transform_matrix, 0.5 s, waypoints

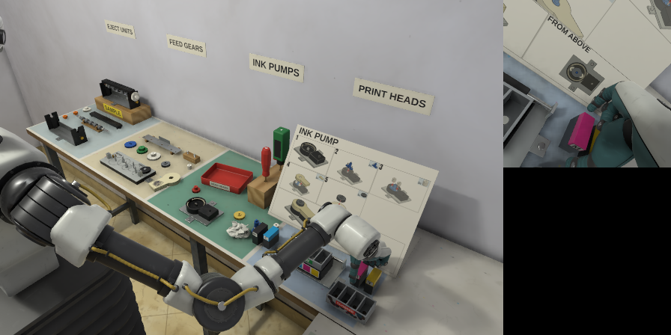R 530 -571 50, 0 0 -100, 100 -2 0, 48, tips 15 4 125, 14 90 125, 6 44 74, -10 40 66, -21 39 60. Base. Camera -151 -775 803, 64 53 -55, 63 -78 -2
matrix: 0.023 1.000 -0.005 0.530 1.000 -0.023 0.001 -0.571 0.001 -0.005 -1.000 0.050; gripper: 0.048; thumb: 0.015 0.004 0.125; index: 0.014 0.090 0.125; middle: 0.006 0.044 0.074; ring: -0.010 0.040 0.066; little: -0.021 0.039 0.060
base: 0.000 0.000 0.000

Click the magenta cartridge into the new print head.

matrix: 0.023 1.000 -0.004 0.530 1.000 -0.023 0.000 -0.570 -0.001 -0.004 -1.000 0.044; gripper: 0.046; thumb: 0.015 0.007 0.125; index: 0.015 0.086 0.125; middle: 0.006 0.044 0.073; ring: -0.010 0.040 0.065; little: -0.021 0.039 0.059
